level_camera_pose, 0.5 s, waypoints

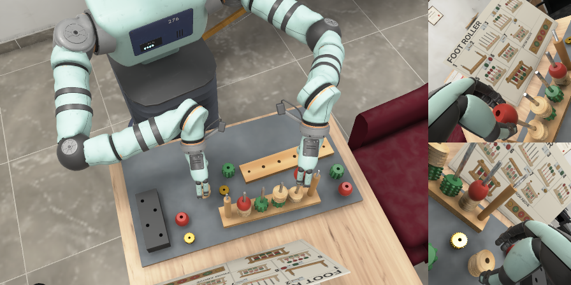R -82 1006 465, 0 100 0, 7 0 -100, 46, tips 12 10 105, 18 69 105, 3 69 105. L 162 899 437, -1 100 0, 10 0 99, 31, tips 13 -18 105, 18 -61 105, 3 -62 105. Camera 1077, -5 86 51, 100 5 0
R479752366500600500507500400046t500500500i500500500m500500500 L541725359499600500510500599031t500500500i500500500m500500500

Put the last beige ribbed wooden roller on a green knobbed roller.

R479752366500600500507500400047 L540727359499600501510499599016t501487498i499508499m500504499
